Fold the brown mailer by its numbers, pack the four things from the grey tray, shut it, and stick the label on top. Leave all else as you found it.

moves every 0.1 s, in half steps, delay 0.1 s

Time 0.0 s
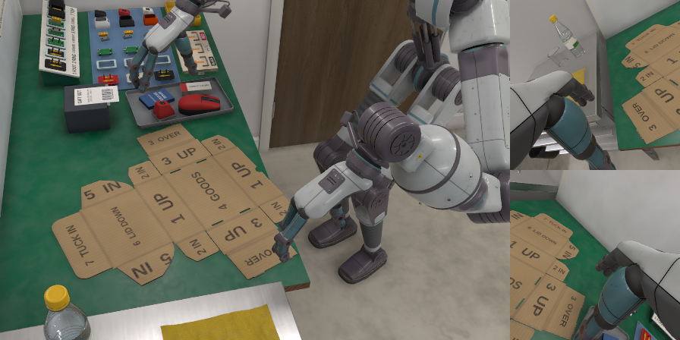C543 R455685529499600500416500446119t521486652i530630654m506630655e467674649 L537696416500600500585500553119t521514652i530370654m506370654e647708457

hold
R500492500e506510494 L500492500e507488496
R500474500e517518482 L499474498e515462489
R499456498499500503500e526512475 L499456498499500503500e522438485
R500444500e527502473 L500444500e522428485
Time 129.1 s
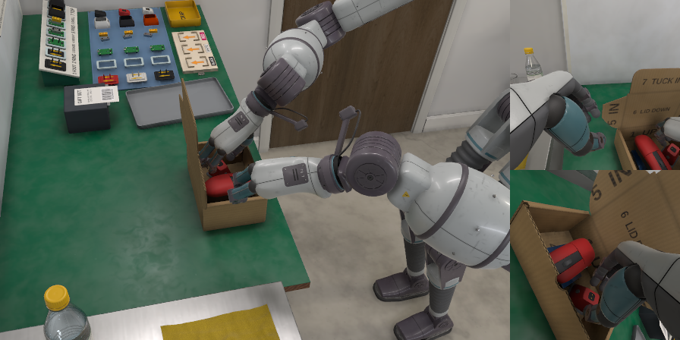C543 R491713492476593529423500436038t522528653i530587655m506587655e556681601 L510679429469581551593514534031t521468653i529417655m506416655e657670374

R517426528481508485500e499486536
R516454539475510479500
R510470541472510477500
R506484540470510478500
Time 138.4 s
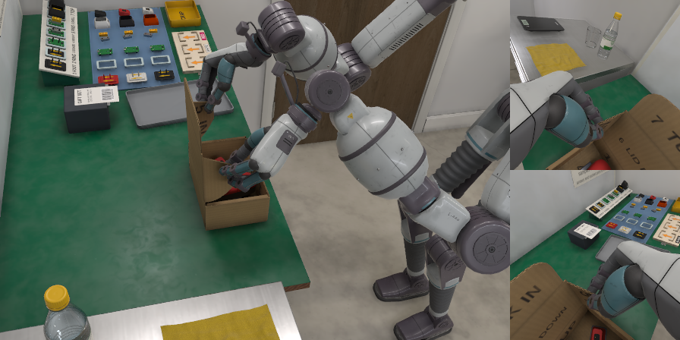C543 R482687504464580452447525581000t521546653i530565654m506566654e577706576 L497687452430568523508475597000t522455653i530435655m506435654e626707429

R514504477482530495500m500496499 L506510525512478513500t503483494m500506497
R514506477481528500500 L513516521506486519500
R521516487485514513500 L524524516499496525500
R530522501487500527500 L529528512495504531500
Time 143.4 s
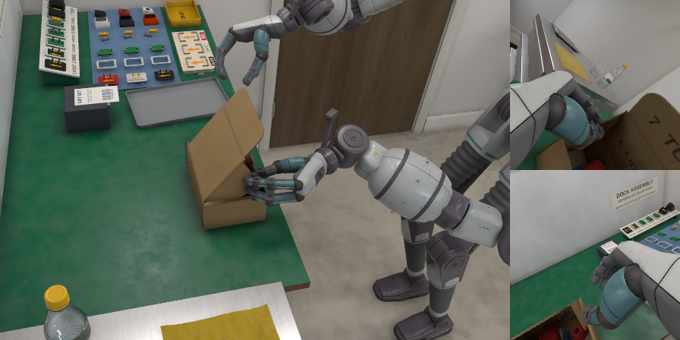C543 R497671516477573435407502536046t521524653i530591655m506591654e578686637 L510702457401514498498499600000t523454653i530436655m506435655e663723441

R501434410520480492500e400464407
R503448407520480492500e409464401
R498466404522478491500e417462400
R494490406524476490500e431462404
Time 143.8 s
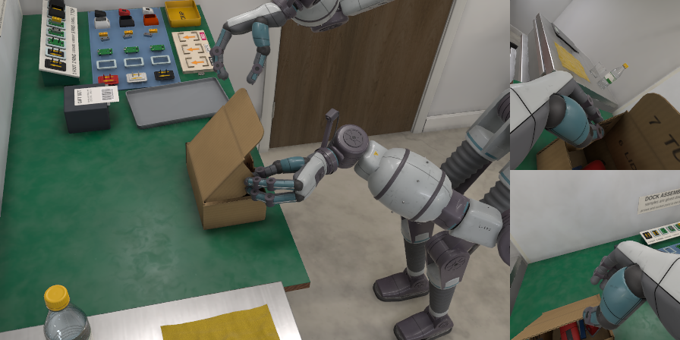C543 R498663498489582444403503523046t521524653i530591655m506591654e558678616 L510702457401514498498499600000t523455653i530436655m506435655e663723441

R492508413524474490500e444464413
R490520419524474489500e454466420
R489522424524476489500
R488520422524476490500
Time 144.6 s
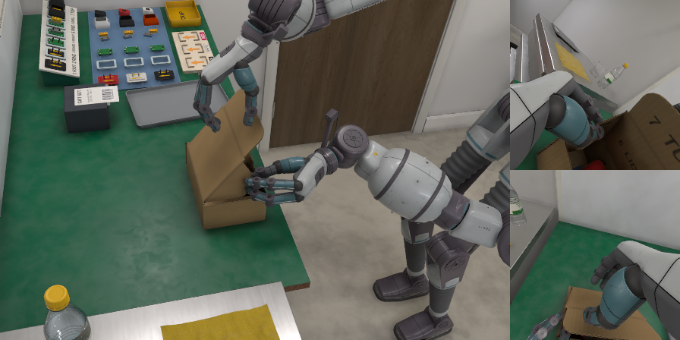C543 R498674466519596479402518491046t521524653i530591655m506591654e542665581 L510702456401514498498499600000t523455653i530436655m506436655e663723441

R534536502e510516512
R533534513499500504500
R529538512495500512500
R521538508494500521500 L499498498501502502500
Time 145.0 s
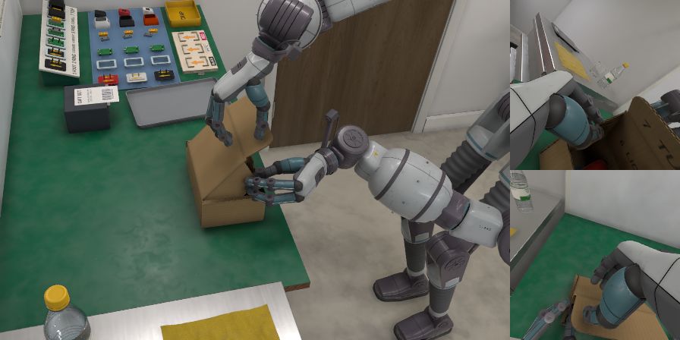C543 R503679467515596478401513490045t523526653i530591655m506591654e545669585 L510703457401514498498499600000t522455653i530437655m506436655e663723441

R516528505492500528500t498498500 L499498498499504504500
R512518505489500533500 L500498500497504505500i499508496m500505497
R512516505489500533500t498497500 L502498499498504507500
R510518505490500535500t497497501 L502500499500504506500
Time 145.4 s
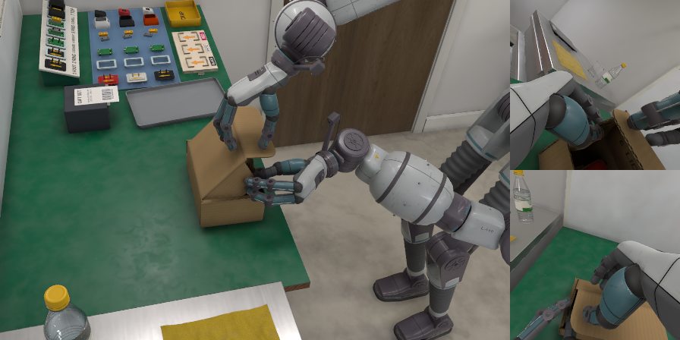C543 R505683468491596472401488490046t523525653i530591655m506591654e549675593 L510702457400509501501500600000t522455653i530436654m506436654e665723440

R508520504490500535500e523526539 L502500499500506506500
R503524501490500535500e524526537 L501500502498506507500
R498526501488500535500e529528533 L501500502498504507500
R497522499489500526500t498499500 L501500502499504504500
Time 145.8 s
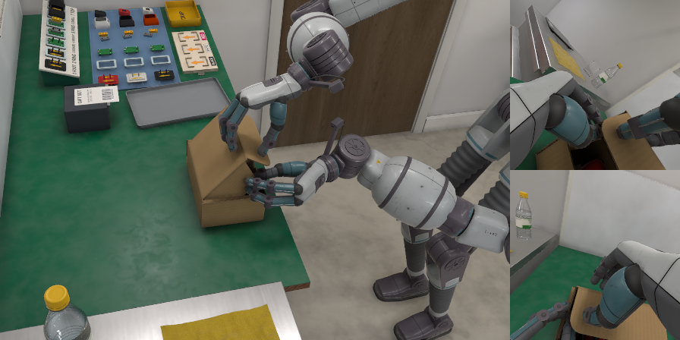C543 R505687468471589466406466491047t520524654i530591655m506591654e554680599 L510702457400505504504501600000t522455653i530436654m506436654e666722438

R496514501494500514500 L503500501t504482493
hold
Rt500500499
hold
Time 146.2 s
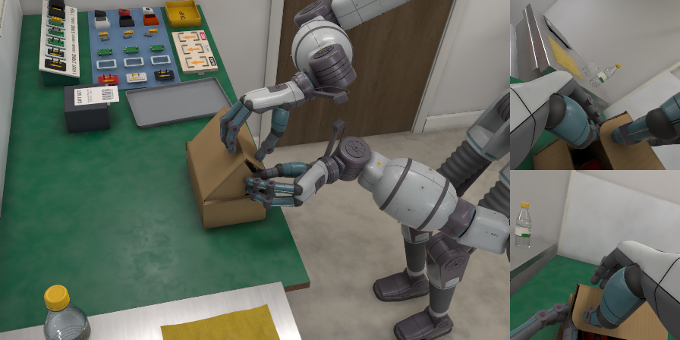C543 R504688468466587464409460491048t520523653i530591655m506591654e556682601 L510703457400505505505501600000t522455653i530436654m506436654e666722437

Rt501501499 L500500500500500500500
Lt503482494m500504499
Rt501502500
hold
L500500500500500500500
Rt501503501
hold
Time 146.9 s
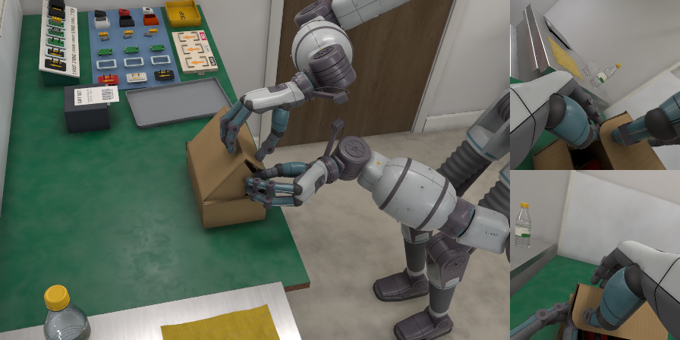C543 R504688468466587464409460492047t521524653i530591655m506591654e556682601 L510703457400505504504502600000t522455653i530436654m506436654e666722437

R500500500500500500500
Rt502503500 Lm500503499
R497502499 Lt501492498i500504499m500502500
Lt500501500i500499500m501500500
Lm500499500
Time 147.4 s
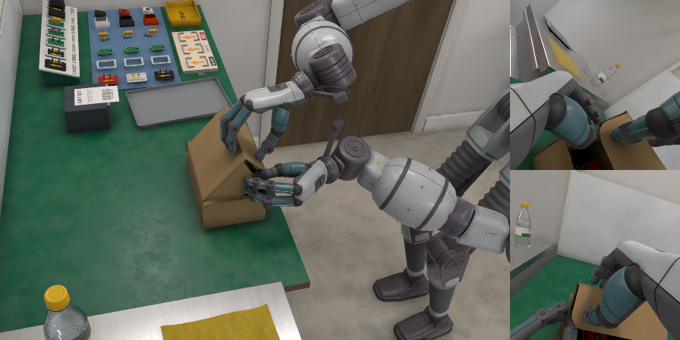C543 R504688468466587464408461491046t521524654i530591655m506591654e556682601 L510703457400505504504502600000t522456653i530435655m506436655e666722437

Rt501502499
Lt500500499i500499500m500499500
Lt500501500i500499500m500498500
Lt500505500i500494500m500494500
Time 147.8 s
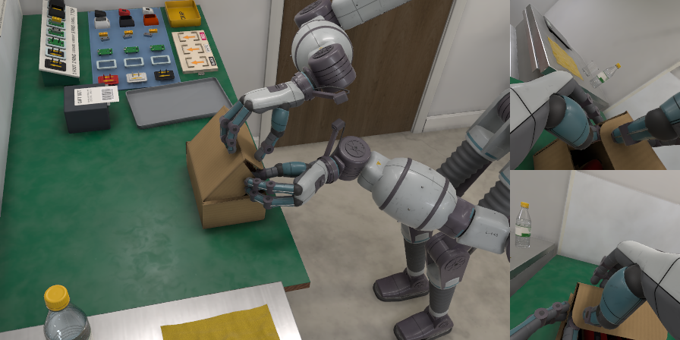C543 R504688468466587464408461491046t521525653i530591655m506591654e556682601 L510703457400505504504502600003t522457653i530433655m506434655e666722437

Rt501502500 Lt500510500i500489500m500488500
Lt500514500i500487500m500486500
Lt500513500m500490500
Lm500496500
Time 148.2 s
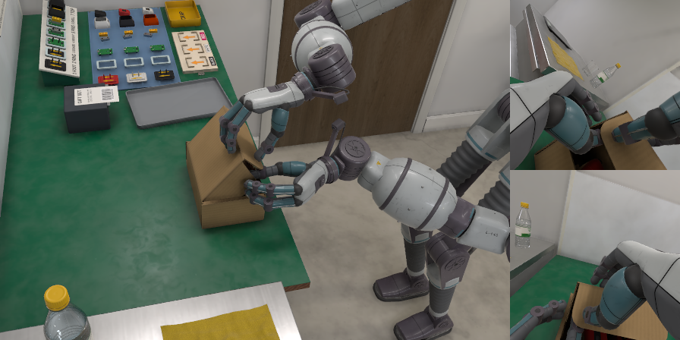C543 R504688468466587464409461491046t522525653i530591655m506592654e556682601 L510703457400505504504502600026t522468653i530422655m506421655e666722437

hold
L513500502501502502500
L533498506503504501500t500498500
Rt500501500 L541498490501508491500t500495500
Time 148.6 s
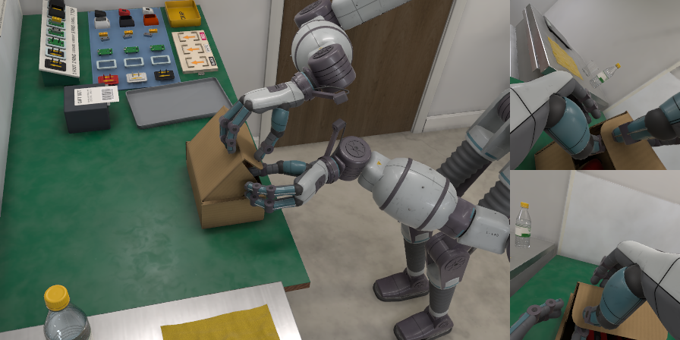C543 R504688468466587464408461491046t522526653i530591655m506592654e556682601 L514703458400505506506501600034t522473653i530419655m506419655e670722436

L532498461502512480500t500494500e536474428
L516502443502516472500t500494500e522460403
Rt499500500m501499500 L501504441503518470500t500496500e507452401
L488504447503520470500
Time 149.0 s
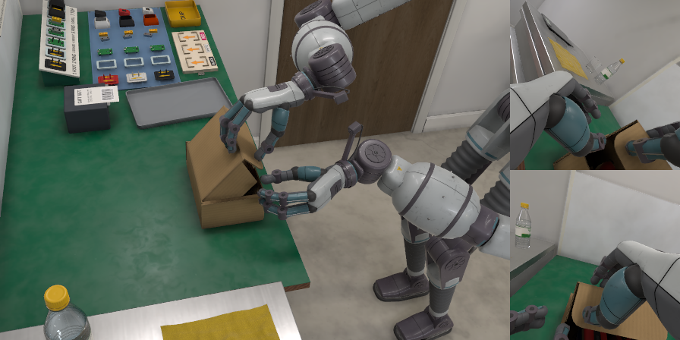C543 R504688468466587464409460492046t522526653i530591655m506592654e556682601 L518703450403519515515498599027t522467653i530419655m506419655e675715419

L476504455501520468500
Rm500499500 L463504461501518468500
Rt500499500 L450506467503518468500e439446431
L438506475503518468500e424444438
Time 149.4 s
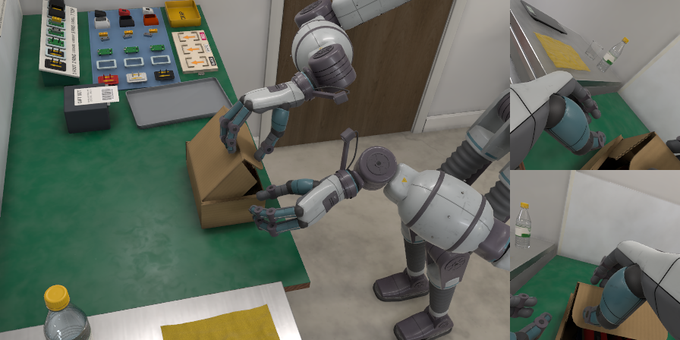C543 R504688468466587464409460492046t522525653i530591655m506591655e556682601 L511706441415542530529491595026t522466653i530419655m506419655e666704403

L431506479503518468500e414446451
Rm499499500 L428508483503518468500e412450464
L427508481503518468500e410450471
L426508479503518468500e408450480
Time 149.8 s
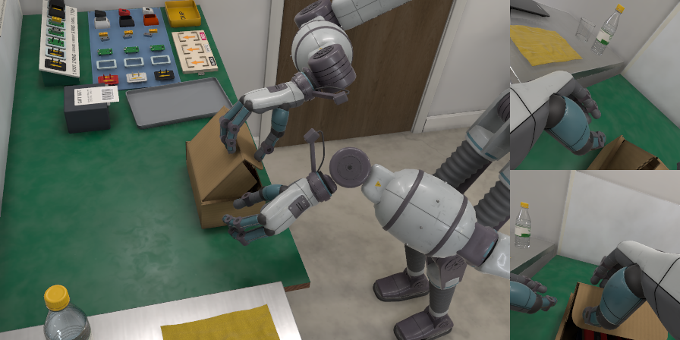C543 R504688468466587464409460492046t522525653i530591655m506591655e556682601 L496708437431559542538481590026t522466653i530419655m506419655e648693395

L426508479503518468500e407450489
Rt499500501 L425508481503518468500e403450498
L426508483501518468500
Rm500500499 L430510490501518468500
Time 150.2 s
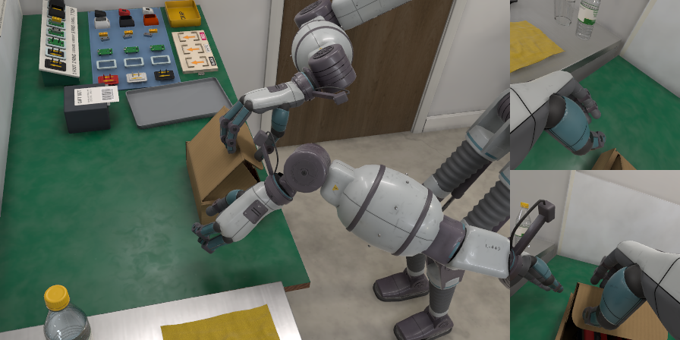C543 R504688468466587464409460492046t521524653i530591655m505591655e556682601 L483711434450571550544471585026t522466653i530419655m506419655e628683394

Rm500501500 L435512501503518468500
L447516518503518468500
Rt500500499 L459520538501518470500
L473522554499516471500
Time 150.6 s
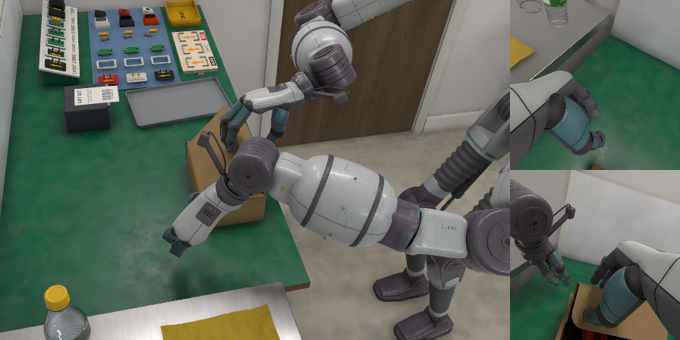C543 R504688468466587464409460492046t521525654i530591655m505591655e556682601 L471714436476579557548459578026t522466653i530419655m506419655e608675402

L480524565499516471500e425472550
L498518555501514477500
L522510531
L535502512499502496500
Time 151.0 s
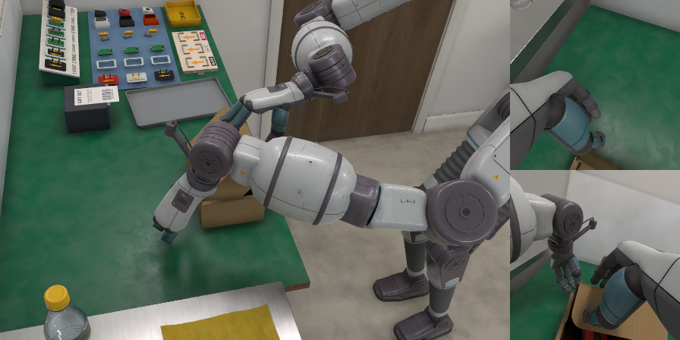C543 R504688468466587464408461492047t522524653i530591655m505592655e556682601 L471719449497581559548449572026t522466653i530419655m506419655e598672409

L535500506
R497504497502502493500 L520498504
R487514498507502481500
R482522497506502479500t500501500
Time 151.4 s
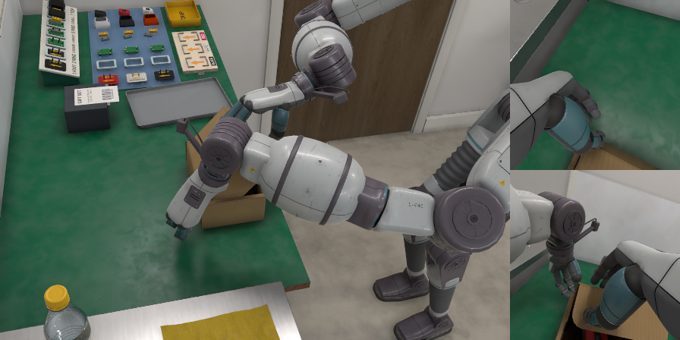C543 R504689468471590466406467492047t521524653i530591655m505592655e555681599 L476718450498581558547450572024t523464653i530419655m506419655e601673407

R486530496503502489500 Lt498502501
R491524499501500496500
R496512499m501499500 Lt498501500
Lt497502500
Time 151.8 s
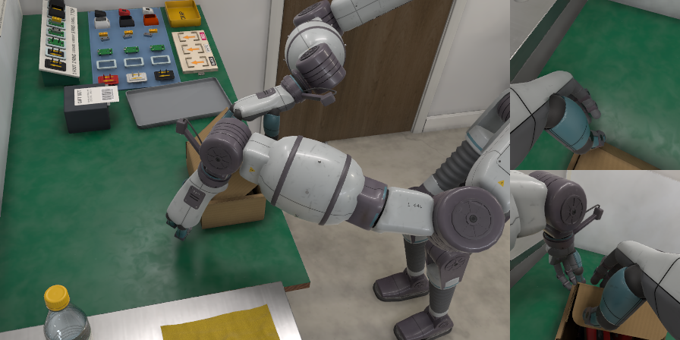C543 R502693467477592467404473492048t521523653i530591655m505592655e555682598 L476719450498581558547449572025t523464654i530419655m506419655e601674407

Rt499503501
Rm500499500
R502514499500502506500t499503500e504504505
R504528501496502516500 Lt497503500
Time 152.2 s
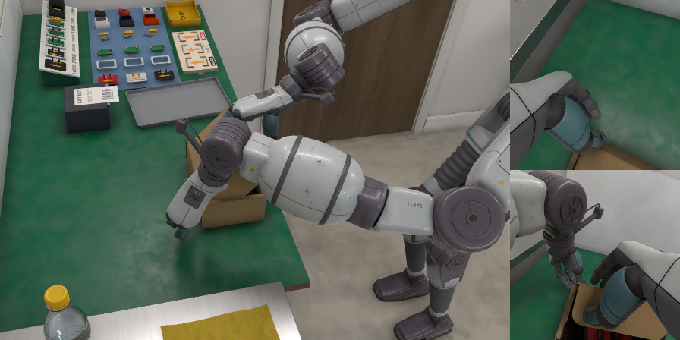C543 R502693467476591467404472492047t521524654i530591655m506592655e555682598 L476719450498581558547449572025t522464653i530419655m506419655e601673407

R511536503494502523500
R521538506492500528500
R525534507493500523500 Lt496503500
R525532507t500502500m499498500
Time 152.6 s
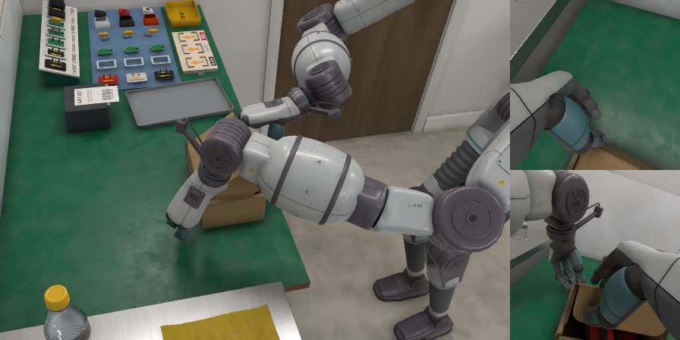C543 R504700468462585464410457494047t521524654i530591655m506593655e562688603 L476719450498581558547449572025t522465653i530419655m506419655e601674407

R516526504501500496500m499496499e508504506
R507522502506500479500t501503499e490490495
R498514501509502468500t501504499m499494498e481484485
R496512501510502464500t502505499m499493498e479484479
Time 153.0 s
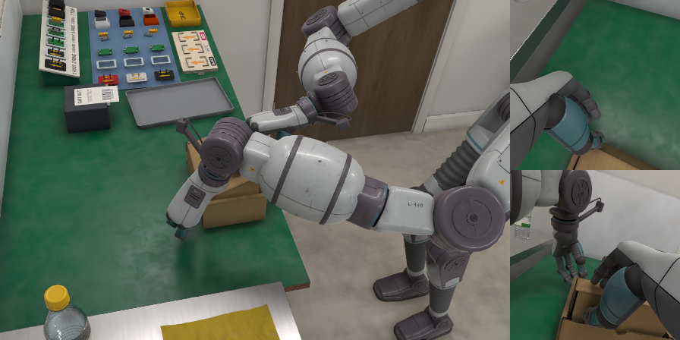C543 R507704469467588465408463493050t520522653i530591655m506594655e561688602 L476718450498581558547449572026t520466653i530419655m506419655e601673407

R496506501510500464500t502506499e476480478 Lt499502501
R499506503510500464500i500497499m500498499
R501512502508500466500t501507499i500495499 Lt500501500
R504522501508500470500
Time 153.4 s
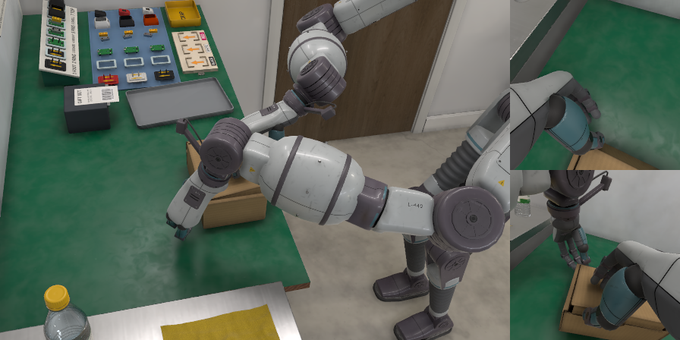C543 R508706469491595472401488492045t522526653i530590654m506592654e557684598 L476719450498581558547449572027t520467654i530419655m506419655e601674407

R504522501506500479500i500498500m500498500 Lt501500500
R502512499t499496501i500504501m500499501 Lt501499500
Rm500499502
hold
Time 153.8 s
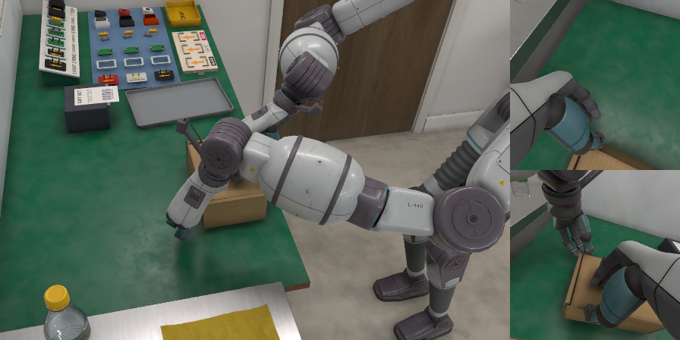C543 R509709470502597475400500491043t522528653i530589655m506592653e556684596 L476719450498581558547449572027t521466653i530419655m506419655e601674407

Rm500498502 L500500500t501499500i500501500
R497480509500500500500t500496500i500503500m500501502 L494474494t501497500i500502500m500501500
R491438524501500502500m499502502e480472517 L487434485t501492498i500505499m500502499
R470428547500500508500m500502500e481460539 L493404490497502499500t500497500i500502500m500501500
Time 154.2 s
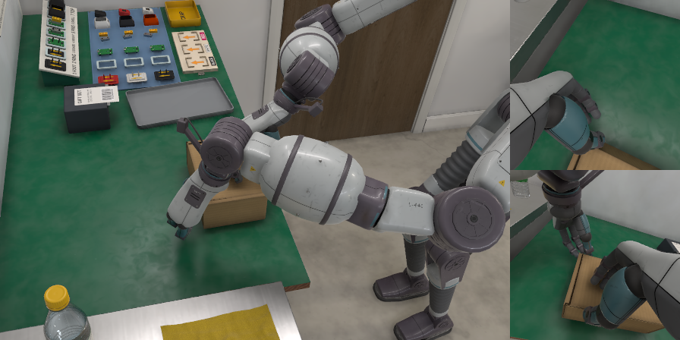C543 R508703472501597475400499491050t521523653i530593655m506593656e555682597 L475712448498581558547449572022t521463653i530421655m506420654e600671406

R452462574500500515500t500499500m500501499e496468568 L512402505491506497500t500501500i500499500m500501500
R440496590502498520500e510480587 L538428528483512493500t500503501
R436504591503498522500e516482587 L559460549476518491500i500499500
R437502587503498522500e519480582 L568478557474520489500
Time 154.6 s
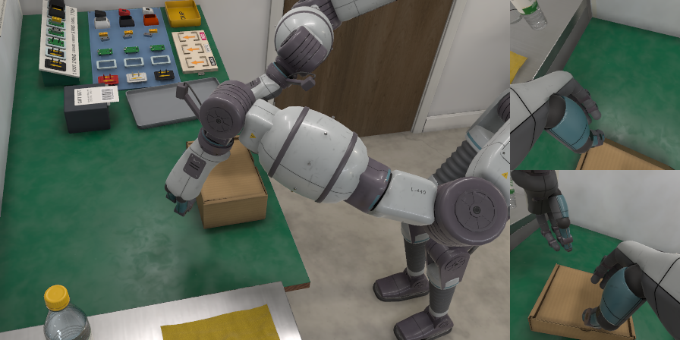C543 R496698489488597477402485490051t521522653i530593655m506593655e556676614 L482697453505587548551456574022t521463653i530421655m506421654e598664403

R439502586503498522500e523480581 L570482556474520489500
R441502585503498522500e524482578 L570482556473520487500
R439500588503498522500e525480574 L568480558473520487500e481472500
R437502588503500522500e528480569 L551486543480516489500e482468497
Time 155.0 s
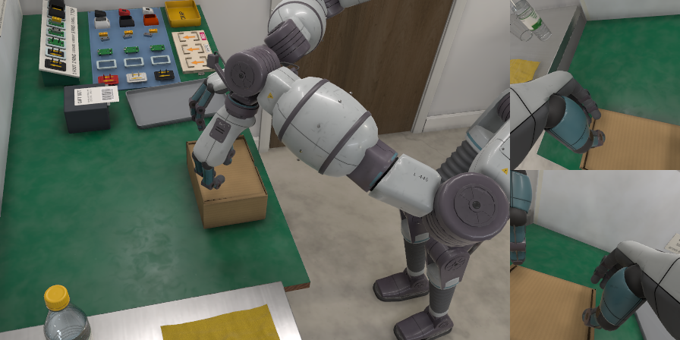C543 R482698508473594479405470488051t521522653i530593655m506594655e561671631 L498693464517594528559467574022t522464653i530421655m506421654e596661402

R437502587503500522500e530480564 L522492518e491480499
R440504583503498522500e532482561 L505502503499502496500e496494501
R440504583503498522500e530482558
R439504586503498522500e530484551
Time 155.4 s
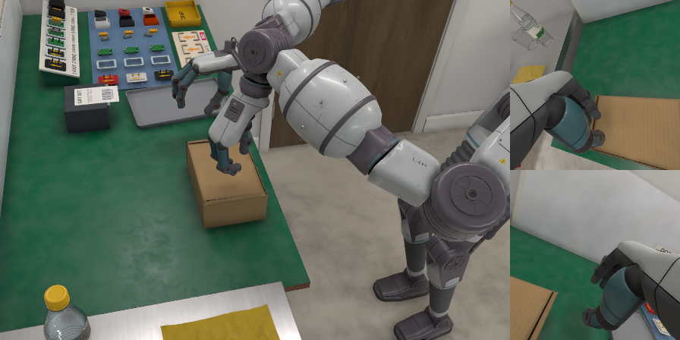C543 R470698525460590481411457486051t521522653i530593655m506594655e567667644 L501692466520595524561469573022t522464653i530421655m506421654e595658402

R437502588503498522500e531486547
R439502588503500522500e529488541
R441506587503500522500e528492535
R439504586503498522500
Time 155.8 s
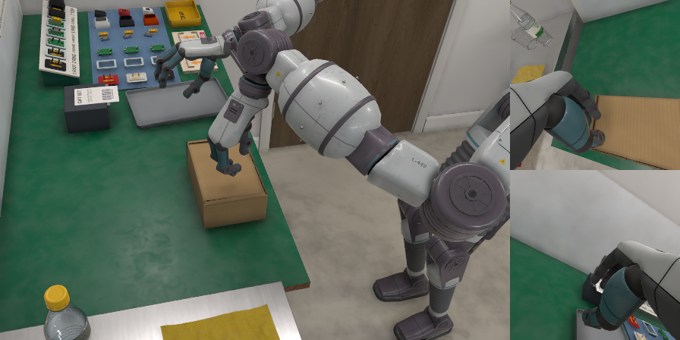C543 R454698546444581483420442483051t521522653i530593655m506594655e573664653 L501692466520595524561469573022t522464653i530421655m506421654e595658402

R437502587503498522500
R455502564503500518500
R482504529
hold
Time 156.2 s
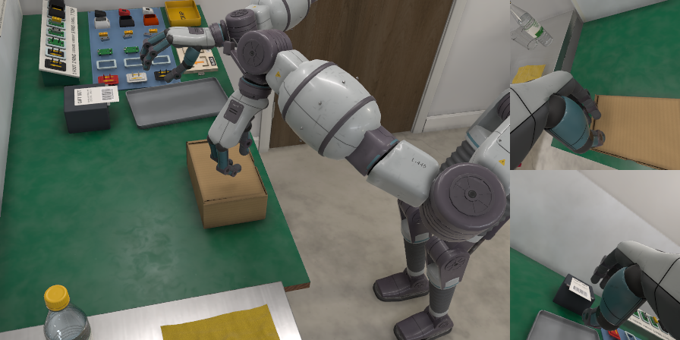C543 R445698560436575484427434481052t521522653i530593655m506594655e577665657 L501692466520595524561469573022t522464653i530421655m506421654e595658402

R501500496
hold
hold
hold
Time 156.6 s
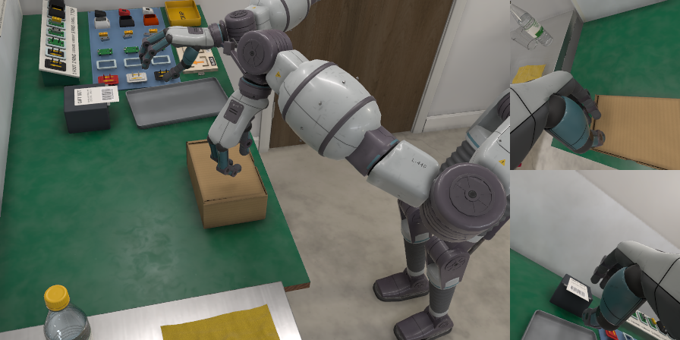C543 R445698559435575484428434481052t521522653i530593655m506594655e577665656 L501692466520595524561469573022t522464653i530421655m506421654e595658402

L501500502
R500500500 L501502502
hold
hold
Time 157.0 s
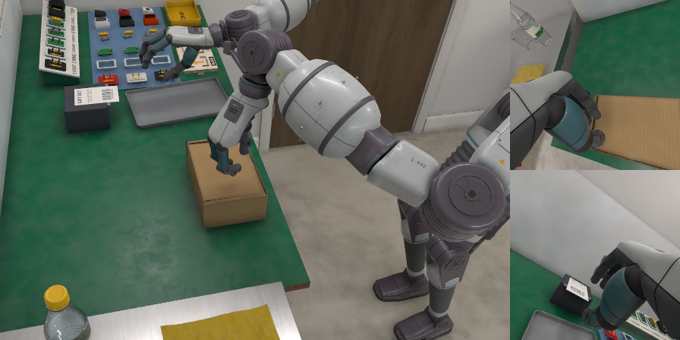C543 R445698559435575484428434481052t521522653i530593655m506594655e577665656 L501692466520595524561469573022t522464653i530421655m506421654e595658402

hold
R471522488497498509500t500503500i500497500m500497500e496532472
R445544477495498516500t500506500i500493500m500494500
R437558471493498519500t500509500i500490500m500491500 L497502499
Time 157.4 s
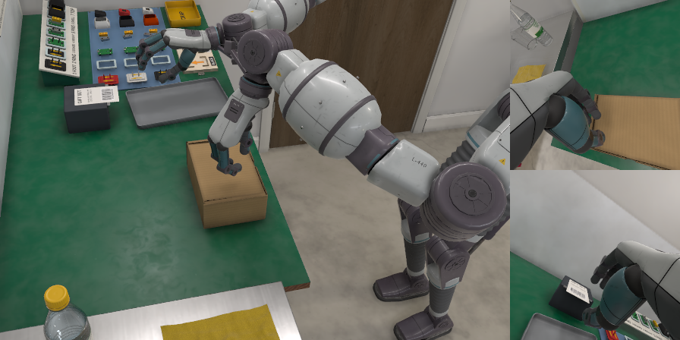C543 R437704556430569482433428482043t521526653i530589655m506589655e576672650 L501692466520595524561469573022t522464653i530421655m506421654e595658402

R435552474494498521500t500510500i500494500m500494500
R441542478496500522500t500504500i500494500m500494500e512596398
R447526483496500520500t500503500e513588393
R454516485495500518500i500497499m500498499e516576395
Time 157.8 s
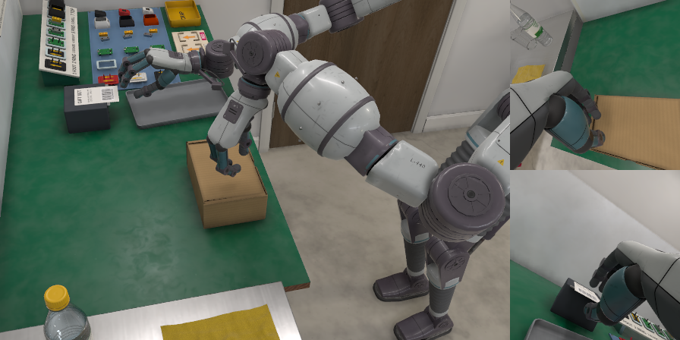C543 R425710552422559479443420484030t521532653i530582655m506583655e578691630 L501692466520595524561469573022t522464653i530421655m506421654e594658402

R461516489496502514500t501506499i500495499m500497499e513562400
R470510492499502509500t500502500i499500500m500499500e507542422
R479504494499502504500t500503499i500498500m500499500
R489500497t499499500i500502500m500501500
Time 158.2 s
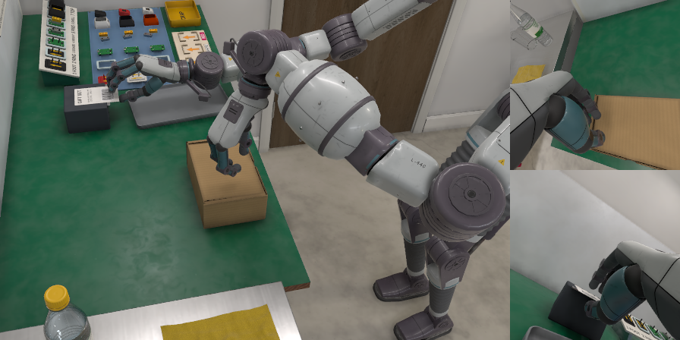C543 R418713550419554478448416485025t522536653i530580654m506581654e579700614 L501692466520595524561469573022t522464653i530421655m506421654e594658402

hold
hold
hold
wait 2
R499500498
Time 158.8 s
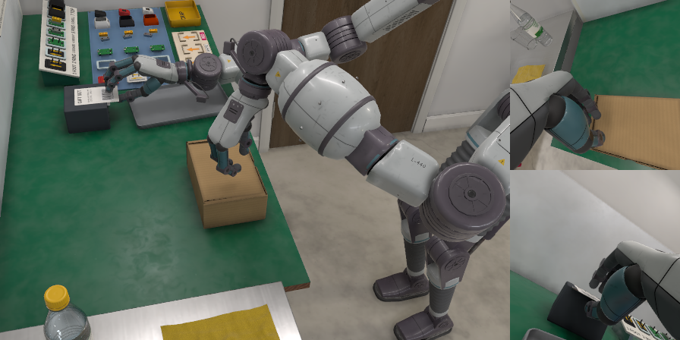C543 R418713550418554478448416486026t521535653i530581654m506582654e579700613 L501692466520595524561469573022t522464653i530421655m506421654e594658402

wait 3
Rt500502500i500498500m500497500
Rt500504500i500496500m500496500
Rm500496500
Rt500503500i500496500m500496500
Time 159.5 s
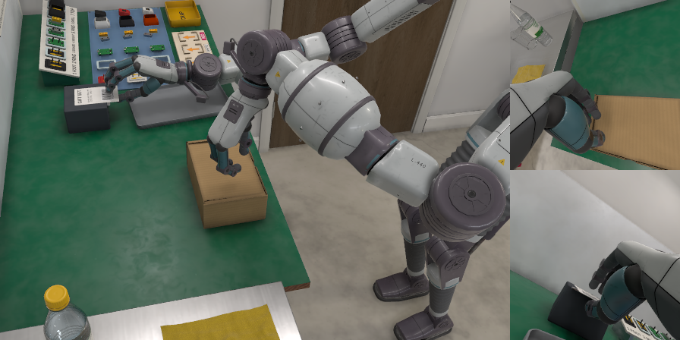C543 R418713550418554478448416486020t521538653i530578654m506578654e578700613 L501692466520595524561469573022t522464653i530421655m506421654e594658402

Rt500503500i500496500m500496500
Ri500496500m500496500
Rt500503500i500496500m500495500
Rt500503500i500496500m500496500
